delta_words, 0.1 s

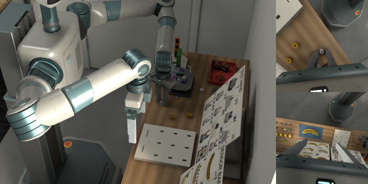R -13 1021 936, 0 100 0, 22 0 98, 128. L 102 1423 1452, 0 100 0, -73 0 68, 30. Base. Camera 1435, -1 68 73, 100 1 0

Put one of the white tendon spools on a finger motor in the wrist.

R right 0 tipaway 0 L right 0 close 30 B500500500
